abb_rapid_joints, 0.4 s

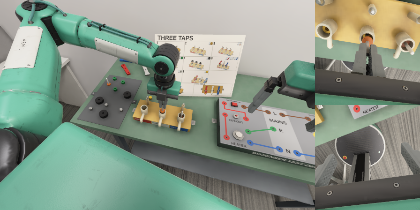R joints 114 45 -84 127 -63 97 -95, 395 -155 288, 0 0 -100, 0 -100 0, 110. L joints 103 44 -104 128 95 -81 93, 434 155 116, 0 0 -100, 18 -98 0, 5. Torso joints 615. Base. Head 25 52. Camera 123 32 544, 55 26 -79, 43 -90 0
T_ROB_R: MoveAbsJ [113.7,44.9,-84.3,127.3,-62.9,97.2,-95.0], vmax, fine, tool0;
T_ROB_R: g_MoveTo 110.0;
T_ROB_L: MoveAbsJ [103.0,44.0,-103.7,128.2,94.5,-80.9,93.3], vmax, fine, tool0;
T_ROB_L: g_MoveTo 5.4;
Set_torso [614.7];
Set_base [0.0,0.0,0.0];
Set_head [25.2,52.0];

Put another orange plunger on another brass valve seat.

T_ROB_L: MoveAbsJ [102.9,44.2,-103.7,128.3,94.4,-80.9,93.1], vmax, fine, tool0;
T_ROB_L: g_MoveTo 0.5;
Set_base [-0.2,0.0,0.0];
